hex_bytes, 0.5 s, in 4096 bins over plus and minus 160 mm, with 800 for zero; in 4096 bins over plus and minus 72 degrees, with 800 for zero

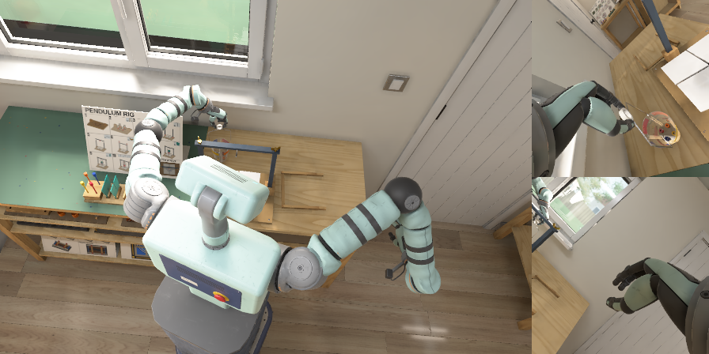R 481 1081 508, -6 77 64, -8 -64 76, 22, tips 12 22 104, 20 56 105, 5 57 105. L -108 1255 1048, 0 100 0, -99 0 -15, 11, tips 13 -23 104, 13 -57 105, 5 -37 57. Base. Camera 1486, 6 84 54, 100 -7 0

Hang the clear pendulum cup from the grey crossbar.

8057FD805800800800B938008008008008008008008008008038176877FF80080DFFF8008008008008008008017FF7D7800800800
